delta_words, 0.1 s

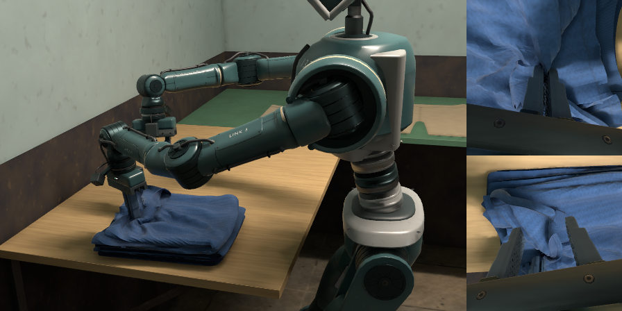R -220 530 1485, 4 99 -16, 100 -5 -6, 49. L -268 611 1342, 12 99 4, -66 5 75, 4. Base. Camera 1489, -1 33 94, 100 3 0

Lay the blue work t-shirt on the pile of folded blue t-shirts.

R right 0 L left 1 up 13 near 2 ccw 4 close 4
